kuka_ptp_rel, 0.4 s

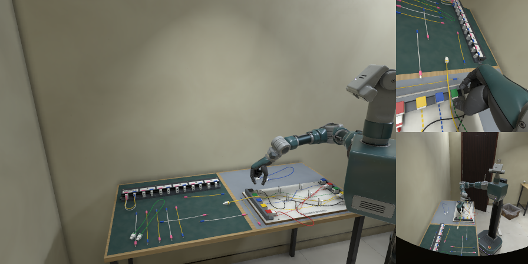R joints 72 66 -82 122 56 -63 58, 487 -167 125, -10 10 -99, 99 13 -9, 13, tips 16 27 124, 15 67 125, 7 43 74, -10 40 66, -21 39 60. Torso joints 697. Base. Camera 89 929 745, 55 -78 -29, -82 -57 -2

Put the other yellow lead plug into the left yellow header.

PTP_REL {A1 2.16, A2 -19.74, A3 -1.61, A4 -11.42, A5 -10.04, A6 -21.90, A7 28.67}
GRIP(12.6)
SET_torso({t1 -1.5})
